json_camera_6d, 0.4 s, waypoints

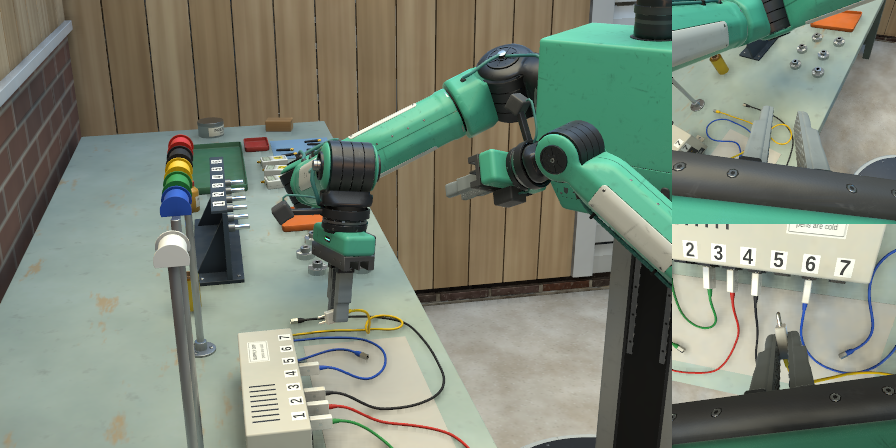R 3 125 1247, -7 98 17, -42 -19 89, 9. L 191 -51 1332, -59 23 77, 81 10 58, 22. Camera 700, -3 -93 -36
{"right": {"position": [0.003, 0.125, 1.247], "rotation": [-0.905, 0.012, -0.426, -0.421, -0.186, 0.888], "gripper": 0.009}, "left": {"position": [0.191, -0.051, 1.332], "rotation": [-0.053, -0.969, 0.241, 0.805, 0.101, 0.584], "gripper": 0.022}}

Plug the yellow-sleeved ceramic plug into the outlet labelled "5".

{"right": {"position": [-0.001, 0.177, 1.244], "rotation": [-0.967, -0.122, -0.224, -0.171, -0.341, 0.924], "gripper": 0.000}, "left": {"position": [0.191, -0.051, 1.332], "rotation": [-0.053, -0.969, 0.241, 0.806, 0.101, 0.584], "gripper": 0.022}}
